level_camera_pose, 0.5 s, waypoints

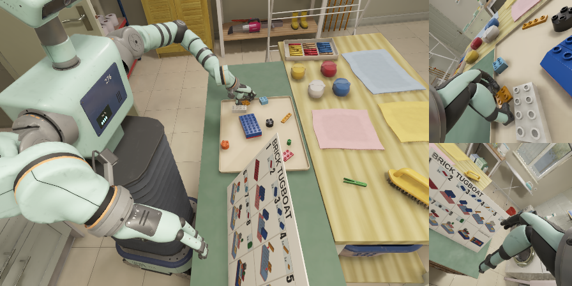R -111 396 150, -1 100 0, 98 1 -22, 81, tips 13 -10 103, 18 89 104, 3 90 105. L 62 742 905, 0 100 0, -92 0 -40, 22, tips 13 -15 90, 14 -63 91, 5 -37 62. Base. Camera 748, -8 74 67, 99 11 0
R472599287499600500598501478081t500500500i500500500m500500500 L515686476500600500408500460022t500500500i500500500m500500500 B500500500

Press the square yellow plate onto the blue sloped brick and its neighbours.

L515686476500600500408500460014t501495500i501508500m499500500
